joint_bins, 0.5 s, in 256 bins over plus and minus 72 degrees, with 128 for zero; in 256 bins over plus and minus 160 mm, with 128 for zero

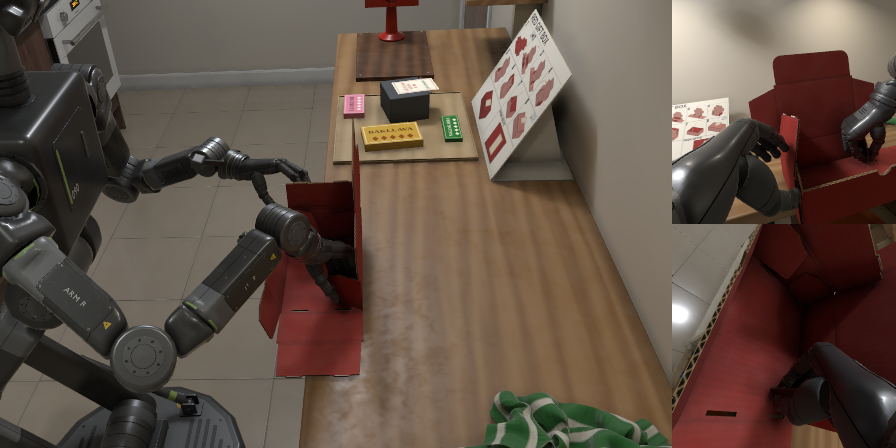R joints 50 27 -49 95 48 -74 -26, 533 -93 878, 26 -22 -94, 40 91 -11, 0, tips 14 37 124, 17 50 124, 5 48 124, -12 46 120, -26 48 108. L joints -3 25 -12 130 24 -33 31, 441 116 950, 52 -58 -62, -78 -4 -62, 49, tips 12 -15 124, 21 -80 126, 4 -79 125, -13 -80 122, -27 -82 109. Torso joints 301. Base. Camera 581 -1081 1746, -3 81 -58, 100 0 -5

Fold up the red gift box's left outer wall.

128 128 128 128 128 128 128 0 129 128 127 128 128 128 128 128 128 128 128 128 128 128 128 132 119 125 127 113 121 124 132 130 129 128 127 129 128 128 128 128 128 128 128 128 128 128 128 128 128 128
